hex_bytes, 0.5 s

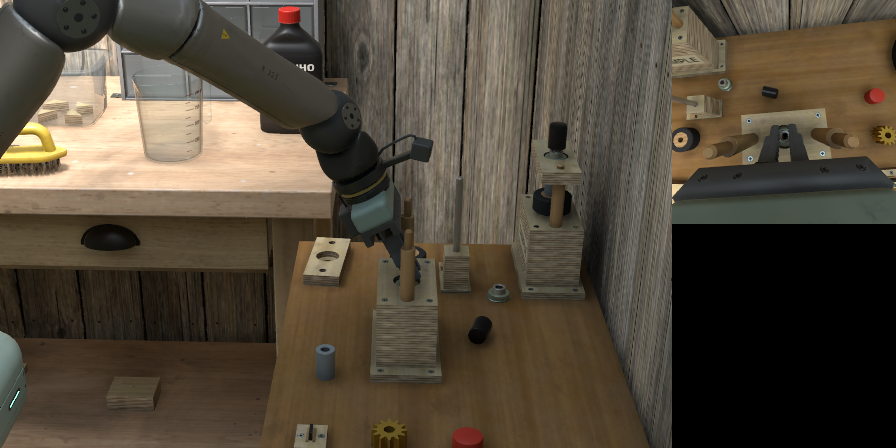R 90 626 1212, 45 89 -2, -5 0 -100, 13. Camera 748, 0 42 91, 100 1 0

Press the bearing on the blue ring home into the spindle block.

7957875A57F38017FBCCD
